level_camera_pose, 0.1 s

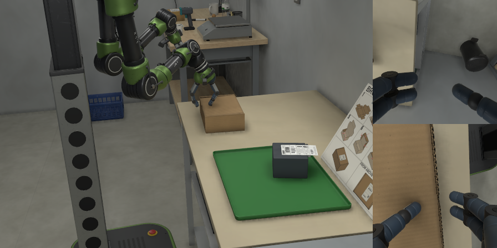R 37 678 1902, -7 100 0, -100 -7 -6, 40, tips 0 -28 145, 12 29 147, -12 29 147. L -39 565 2249, 40 91 9, -22 0 97, 43, tips 0 30 129, 12 -30 130, -12 -30 130. Base. Camera 1589, -2 38 93, 100 5 0
R509670726493600500400493494040t500500500i500500500m500500500 L490641812540591509478500597043t500500500i500500500m500500500 B500500500

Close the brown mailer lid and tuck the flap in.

R509672725492600500401492494041t500498501
